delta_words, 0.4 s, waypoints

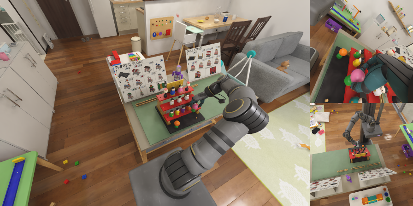R 256 567 481, -1 100 0, -100 -1 8, 20, tips 12 17 105, 13 61 105, 6 38 54. Base. Camera 728, 0 74 67, 100 0 0

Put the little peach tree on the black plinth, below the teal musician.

R right 44 down 63 ccw 4 tipright 1 close 15t500508499i501492499m500500500 B500500500
